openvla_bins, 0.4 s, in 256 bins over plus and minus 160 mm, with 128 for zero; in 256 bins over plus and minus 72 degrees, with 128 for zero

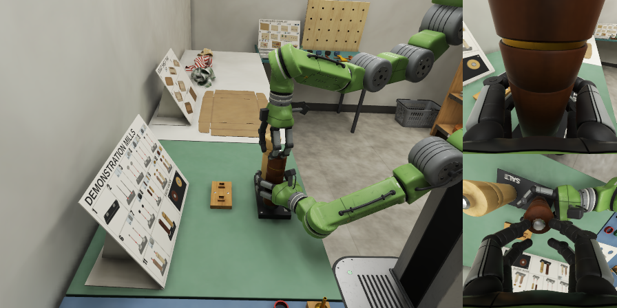R 120 -9 893, -5 85 52, 34 51 -79, 27, tips 19 -21 146, 18 22 147, -18 21 146, -18 -21 146. L 109 73 998, -48 -39 79, 88 -22 43, 24, tips 18 20 147, 18 -20 146, -18 -20 146, -18 20 146. Base. Camera 1480, 5 -85 -52

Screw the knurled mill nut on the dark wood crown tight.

137 132 122 132 53 82 54 128 128 128 128 128 128 128 128 128 128 128 128 128 128 128 128 128 128 48 128 128 128 128 128 128 128 128 128 128 128 128 128 128 128
